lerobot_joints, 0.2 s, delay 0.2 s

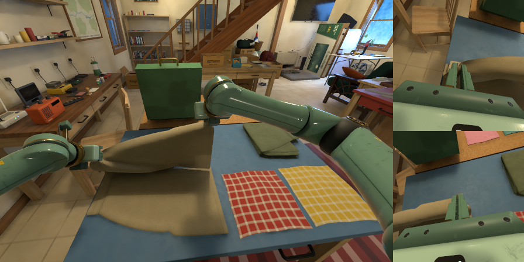R joints 89 44 -69 108 78 -109 104, 622 -235 1050, 70 -15 -70, -22 -98 0, 3. L joints 83 38 -77 92 63 -68 66, 680 171 947, 70 -17 -69, -23 -97 0, 10. Torso joints 279. Base. Head -20 34. Camera 172 -28 1332, 78 -28 -56, -34 -94 0
{"right_j1.pos": 89.2, "right_j2.pos": 44.1, "right_j3.pos": -69.2, "right_j4.pos": 108.4, "right_j5.pos": 78.3, "right_j6.pos": -109.3, "right_j7.pos": 104.3, "right_grip.pos": 3, "left_j1.pos": 82.7, "left_j2.pos": 38.2, "left_j3.pos": -77.2, "left_j4.pos": 91.9, "left_j5.pos": 63.3, "left_j6.pos": -68.0, "left_j7.pos": 66.0, "left_grip.pos": 9, "t1.pos": 278.9, "forward.pos": 0.0, "left.pos": 0.0, "turn_left.pos": 0.0, "pan.pos": -20.0, "tilt.pos": 34.4}

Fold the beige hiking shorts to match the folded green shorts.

{"right_j1.pos": 88.8, "right_j2.pos": 41.2, "right_j3.pos": -68.2, "right_j4.pos": 100.3, "right_j5.pos": 74.8, "right_j6.pos": -103.9, "right_j7.pos": 96.6, "right_grip.pos": 0, "left_j1.pos": 83.6, "left_j2.pos": 34.0, "left_j3.pos": -76.8, "left_j4.pos": 83.8, "left_j5.pos": 64.2, "left_j6.pos": -66.6, "left_j7.pos": 62.9, "left_grip.pos": 5, "t1.pos": 278.9, "forward.pos": -27.1, "left.pos": 11.6, "turn_left.pos": -0.9, "pan.pos": -20.1, "tilt.pos": 34.5}
